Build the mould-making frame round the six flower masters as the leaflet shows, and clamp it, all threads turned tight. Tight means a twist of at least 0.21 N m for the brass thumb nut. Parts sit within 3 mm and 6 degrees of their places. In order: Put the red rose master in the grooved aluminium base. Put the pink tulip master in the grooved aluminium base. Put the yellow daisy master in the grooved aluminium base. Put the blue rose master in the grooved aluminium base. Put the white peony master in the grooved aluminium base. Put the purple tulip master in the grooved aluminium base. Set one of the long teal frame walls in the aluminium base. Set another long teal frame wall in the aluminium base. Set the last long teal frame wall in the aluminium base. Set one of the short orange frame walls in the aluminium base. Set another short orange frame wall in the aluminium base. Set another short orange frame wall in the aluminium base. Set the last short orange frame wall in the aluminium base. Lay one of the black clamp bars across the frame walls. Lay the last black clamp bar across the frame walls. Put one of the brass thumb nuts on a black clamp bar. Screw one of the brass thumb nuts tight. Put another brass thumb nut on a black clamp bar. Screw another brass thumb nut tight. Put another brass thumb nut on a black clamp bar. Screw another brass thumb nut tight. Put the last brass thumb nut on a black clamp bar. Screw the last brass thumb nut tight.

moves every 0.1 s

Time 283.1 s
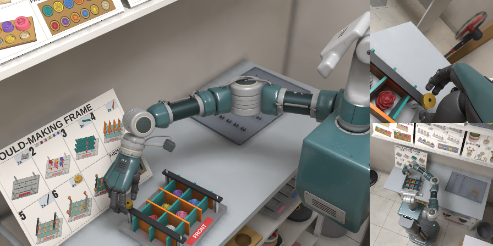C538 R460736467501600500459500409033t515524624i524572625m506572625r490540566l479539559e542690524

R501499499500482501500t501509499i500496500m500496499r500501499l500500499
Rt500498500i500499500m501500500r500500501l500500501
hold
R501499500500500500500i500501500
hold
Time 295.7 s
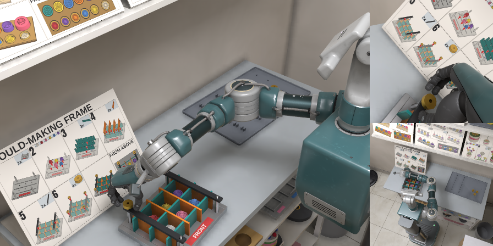C538 R460736467501600500407501536037t515521624i524573625m507573625r490540563l479539555e540688519

R502499501499447499500l501499503e515501533
R501500500499447500500r500500502l500500502e513496527
R501499500499451501500e508493517
R501500500499455500500l500500501e504496508
R500499500499457500500l500500501
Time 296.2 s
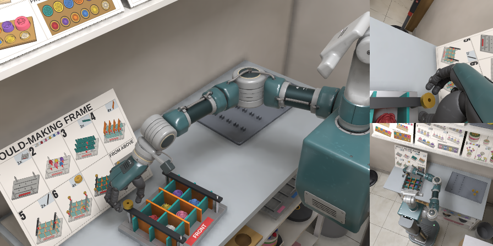C538 R461736468502600501412502452038t515520624i524574625m507573625r490540566l479539559e545686531

R500500500499458500500
R500499499498459500500t500501500e493515482
R501500499499461500500t500506499i499498500m499498500r500500499l500501500e488504475
R501500499499468500500t500501500i499500500m500499500r500501500e487495474
R501499499500482500500t500504500i500499500m500498500
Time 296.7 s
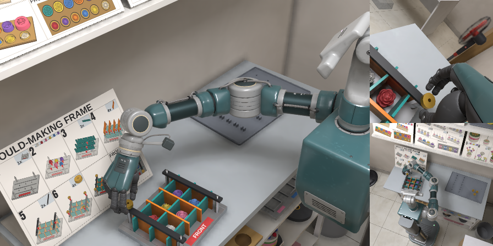C538 R460736467501600499462500407034t515523624i523573625m506572625r490540566l478539559e541689522

Rt500511498i500495500m500495499r500500498l501500498
R502499500500499501500t500499500i500501500m499500500r500499500l501500501
Ri500499500m500501500
Rt500494501i500501500m500502501r500500501l500500501
Rt500503500i500496500m500496500
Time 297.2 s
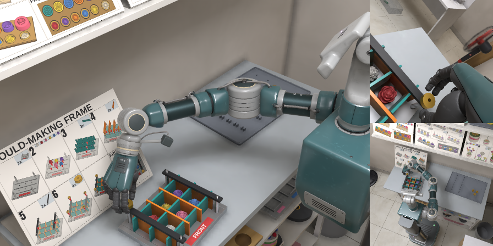C538 R460736468501600499468499405033t515523624i523571625m506571625r490540566l479539560e541689521

Rt500511500i500491500m500490500
Ri500489500m500490500
Rt500506498i500498499m500498499
Rt502519493i499494497m500493496r500500498l500500498
Rt504533486i498487495m499486493r500500497
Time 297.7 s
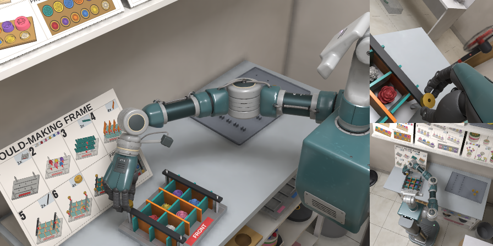C538 R460736468501600499467500405021t515529624i524565625m506565625r490540565l479539559e541689521

R501500499501505500500t504535484i498484494m499484492r500500497l501500497
R501500498501518500500t504535484i497482494m499482492r500500497
R500500498501531500500r500500497l501501498
R500500499500538500500r500500497l500500498e509481522
R501501499500539501500t504536483r500500497l500500498
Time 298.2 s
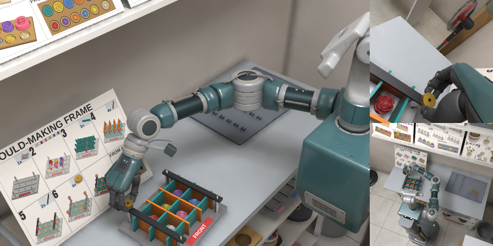C538 R461736467501600500436501424018t516530624i523564625m505563624r490540561l479540555e544685528

R501501499500540501500
R501501499500542500500r500501497l500501498
R500501498500543500500
R500500498500547500500
R500500498500552500500t503536483r499501499l500501498
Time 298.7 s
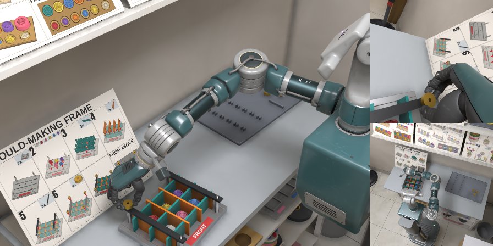C538 R461736467501600500401501488018t516531624i523565625m505563624r491541557l479541552e544670526

R500500498500553500500
R500500499501547500500
R500500499501534500500t502521493i499490497m501491496
R500499499500517500500t501502500i500499500m500499500l500500501
Rt501499500i500501500m500501500
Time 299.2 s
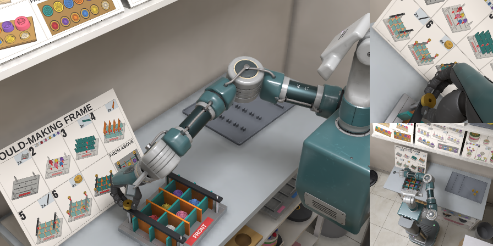C538 R460736467500600499415501552020t514529624i523564625m505564625r490541556l478542551e538669513

R501500500500501499500t502499500i500502500
R501500499t501500500i500503500m500502500r501500500
Rt501499500i500503500m500502500
Rt501498499i500503500m500503500
Rt501498499i500501500
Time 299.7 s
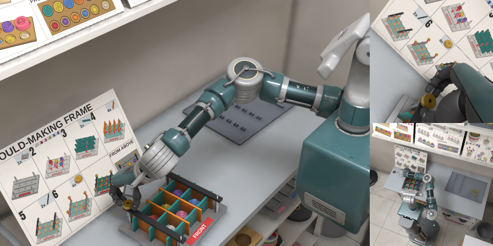C538 R460736467501600499415501553026t515526624i523568625m505567625r491541557l478542552e538669512

Ri500499500m500501500
Rt500498500i500499500r499499504l500500501
R502499500500493500500t500495500i500505500m501505500l501497503
R501499500500480500500t500495501r500499507l500499503
R501499501500466500500r500500505l501498504
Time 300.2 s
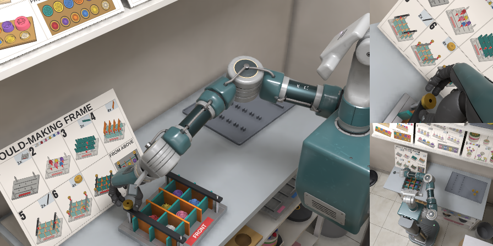C538 R460736466502600500409502542036t515521624i523572625m506572625r490540561l478540554e539669515

R502499501499453500500r500500504
R502500501499447500500l501499503
R501500501499450500500r500500501
R500500501499455500500r500500501
R501499500499457500500l500500501e503549507
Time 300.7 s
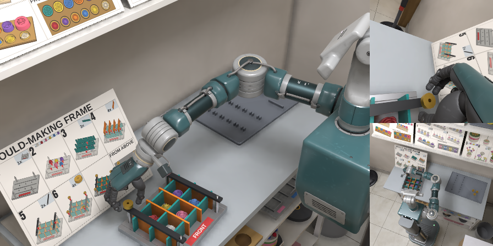C538 R460736467502600500408502461039t515520625i523573625m506573625r490540566l479539558e544677530

R501500500499458500500
R501502500499458500500t500501500i500501501
R500499499500459501500t500502499e490507479
R501500499500462501500t500509499i500497500m500497500r500500499l500501500e488498475
R501499499500472501500t500502500m500498500r499500500l500501501
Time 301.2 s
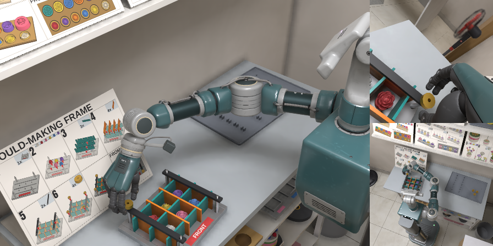C538 R460736468501600500456501410035t515523624i523574626m506573625r490540566l479539559e542689523

R501500499500486500500t500506499i500495499m500497499r500500499l500501500e494496486
R501500500500496500500t500497500i500499500m501500500r500500501l500500501
hold
Rt499497501m500501501
Rt500505500i500495500m500495500
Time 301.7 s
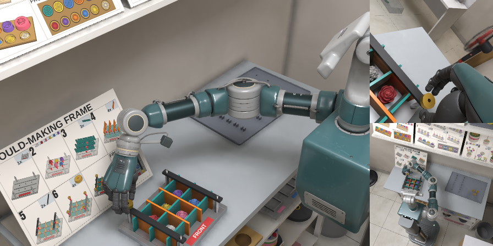C538 R460736467501600500468500405033t515523624i523571625m507571625r490540567l478539560e540689520

Rt500511500i500489500m500489500
Rt500505499i500498499m500498499r500500499l500500499
Rt501516496i499494498m499495498r500500497l501500498
Rt503529488i498487495m499489494l501500497
Rt504535484i498483494m499485493r500500497
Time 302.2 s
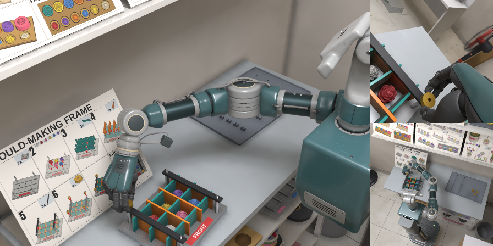C538 R460736468501600500468500405020t516530624i523565625m506565624r490540564l479539558e541689520

R501499499500509500500i498483494r500500497l501500497
R501499499500523500500t503534485i497480493m500484494r500500497
R501499499500534500500m500485494r500500497l500500498
R501499499500539501500r500500497l500500498
R501500499501540501500t505534484i497482493l500500498
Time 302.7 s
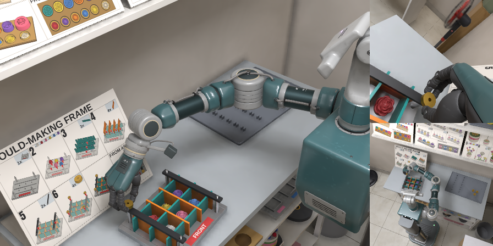C538 R461736468501600500432501426018t514531624i524564625m506564624r490540560l479539554e544685529

R501500499500540500500r500501497l500501498
R501500499500541500500
R501499498500542500500
R500499498500547500500t506534484r500501499l500501499
R500499499500553500500
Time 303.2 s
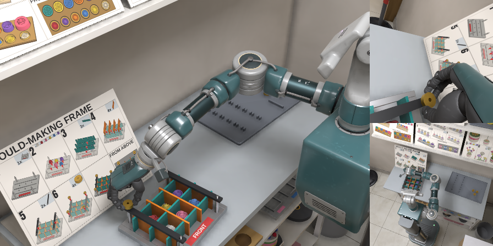C538 R461736467502600500400502492018t514531623i524564625m506564624r490541557l478541552e543672526

R500499499501552501500
R500499499501544501500t506533486i497483494r499501499l500501499
R500498499501530500500t503517495i498492498m500493498r500501500
R500498500500514500500t501500500i500501500m500500501r500499500l500499500
Rt500499500m500501500r500499501l500499501e499557503
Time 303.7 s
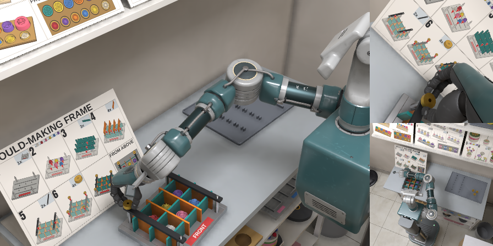C538 R461736467501600500415501553020t513529624i524564625m506565625r490542556l478542551e538671513

R501499500t501500499i500502500m500501499
R501500499500501499500t501500499i500502500m500502499
Rt501499499i500504500m500504500
Rt501498500i500502500m500503500e500557509
Ri501500500m500501500e501556510
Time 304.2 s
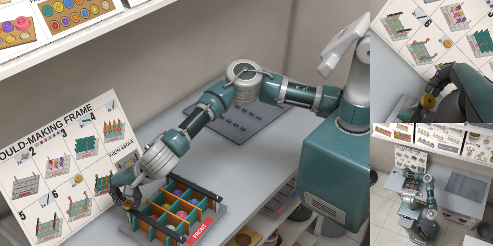C538 R460736467501600500416501554027t514526623i524568625m506569624r490541557l478541552e538671513

R502499500500491500500t500493500i500504500m500504500r500500502l500500502
R502499500500477500500t501494501m500505501r500499506l500500503
R502499501499462500500i499505501l501499503
R502499501499451499500r500500503l502497504
R501499501499447500500m501501500r500500502l501498503
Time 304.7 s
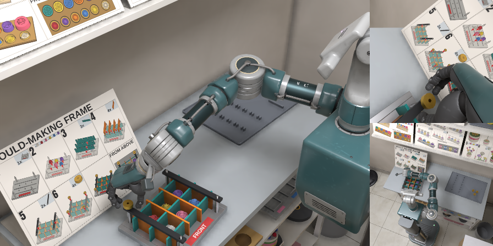C538 R461736467502600500400502509039t515519624i524574626m506573625r490540563l479539556e542673524

R501500501499451500500r500500502l500499503
R501500500499455500500r500500502e508545515
R501500499499457500500r500500502
R500501501499458500500l500501501e498529494
R500499500499458501500t500502500i500497500m500499500
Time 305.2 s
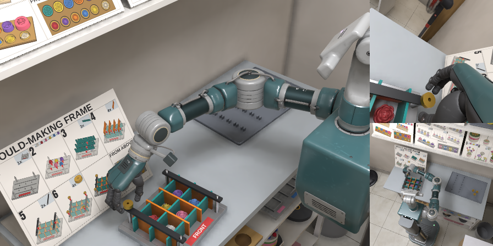C538 R460736468502600500425501434039t515519624i524574626m507574625r490540566l478539559e545688530

R501500498499460500500t500503499i500497499e491507479
R501500499500463500500t501510498i500494499m500496499r500501498l501500499
R500498499500475500500t500501500i500499500m499500500r500501500l501500500
R501500499500489500500t500505500i500497500m500498500r500500499
Rt499497501i500502500m500500501r500500501l500500501
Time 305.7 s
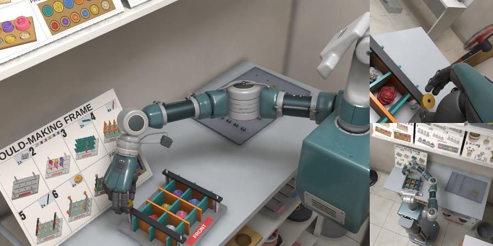C538 R460736467501600500467500406031t515525624i524569625m506572625r490540565l479539559e541690520

Ri500502500
Rt500499500i500499500m500499500
Rt500507500i500492500m500493500
Rt500510500i500490500m500489500
Rt500508499i500498500m500496499r500500499l500500499
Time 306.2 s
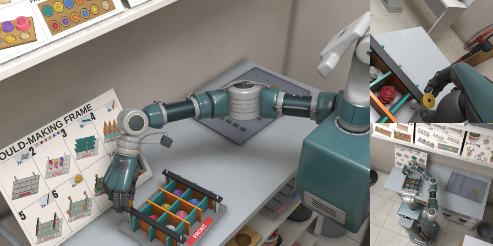C538 R460736467501600500467500406023t515528625i524565626m506566626r490540566l479539560e541690520

Rt502520493i498493497m499493496r500500497l500500498
Rt504533486i497486494m499487493l501500497
Rt504535483i498482493m499485492r500500497e500497500
R501500499500511501500t504535484i498480493m500483493r500500497l501501497
R501500499500525501500r500500497
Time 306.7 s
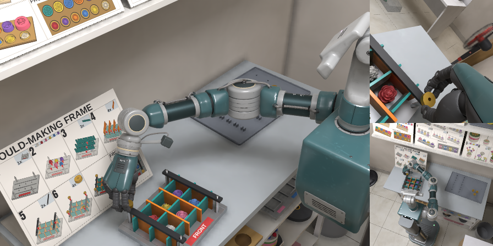C538 R460736468501600500462501407018t515531624i525565625m506564624r490540562l479540556e541689522

R502500499500535501500r500500497l500500498
R501500500500538500500t505535483r500500497l500500498e510481521
R501501499500539500500e506483513
R501501499500541500500t507535483r500501498l500501498
R501500499500543500500
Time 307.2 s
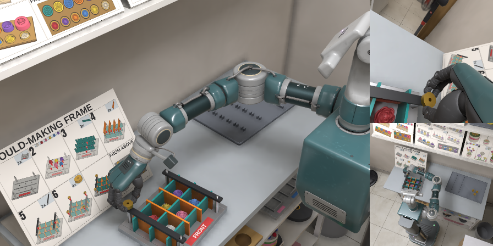C538 R461736467501600500413501450018t512531623i525564625m507565625r491541558l479540553e545682531

R500500499501544500500
R500500499501549500500t508535484r499501499l500501499
R500500499500554500500
R500499499500550501500
R500499499501541501500t506528489i497485495m499486495r500501499
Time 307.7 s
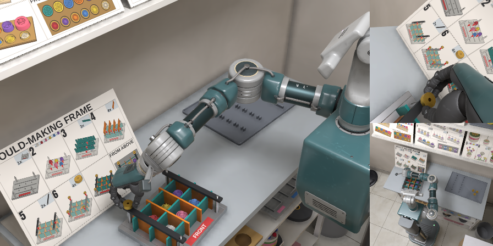C538 R461736467501600499405501532018t514531624i525564625m507565625r490542557l478542551e540676520

R500499499501525500500t502512496i499494498m499495498
Rt500500499i500501500m500501500r500499500
Rt500499500i500502500m500501500r500499501
Rt501499500i500502500m501502500
Rt501500500i500503500m500502500
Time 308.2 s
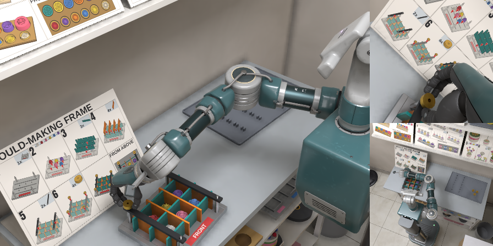C538 R461736467501600500415501552024t513527624i525566625m507566625r490541557l478542551e538676515

Rt501497500i500505500m500505500r500500501l500499501
Rt502495500i499503500m500503500r500498503l501498503
R501500500500499500500m500502500r500499506l501498503
R501500500500488500500t501495500i499504500m500504500l500499505
R502499500500473500500
